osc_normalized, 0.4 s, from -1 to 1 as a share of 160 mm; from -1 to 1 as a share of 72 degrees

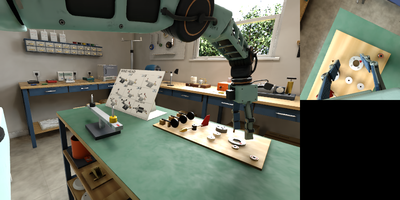R 756 -133 57, 11 -13 -99, -76 -65 1, 78. Base. Camera 122 -257 294, 68 70 -23, 72 -69 2

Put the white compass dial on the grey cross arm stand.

[-0.141, 0.027, -0.006, 0.064, 0.062, 0.118, -0.13, 0.000, 0.000, 0.000]
